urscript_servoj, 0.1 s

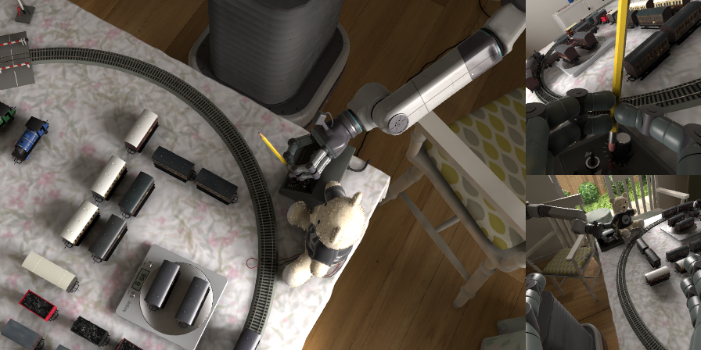R joints 52 43 16 120 121 -95 82, 529 -252 358, 12 94 -32, 95 -20 -23, 126, tips 0 -75 146, 12 74 147, -12 74 147. L joints 70 97 -72 121 -134 0 -81, 603 337 83, 85 -41 -32, -52 -72 -46, 0, tips 0 10 129, 12 -7 131, -12 -7 130. Torso joints 122. Camera 1125 483 1336, -35 -14 -92, -50 86 6
servoj([0.9095, 0.7541, 0.2775, 2.0875, 2.1141, -1.6562, 1.4341]) # right
rq_move(0) # right
set_thumb([0.000, -0.075, 0.146]) # right
set_index([0.012, 0.074, 0.147]) # right
set_middle([-0.012, 0.074, 0.147]) # right
servoj([1.2133, 1.6947, -1.2500, 2.1152, -2.3432, -0.0005, -1.4212]) # left
rq_move(255) # left
set_thumb([0.000, 0.010, 0.129]) # left
set_index([0.012, -0.007, 0.131]) # left
set_middle([-0.012, -0.007, 0.130]) # left
set_torso([0.122])

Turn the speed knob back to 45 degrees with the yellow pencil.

servoj([0.9102, 0.7542, 0.2770, 2.0867, 2.1141, -1.6563, 1.4339]) # right
servoj([1.2017, 1.6876, -1.2380, 2.1111, -2.3412, -0.0031, -1.4168]) # left
set_thumb([0.000, -0.011, 0.108]) # left
set_index([0.012, 0.012, 0.117]) # left
set_middle([-0.012, 0.008, 0.123]) # left
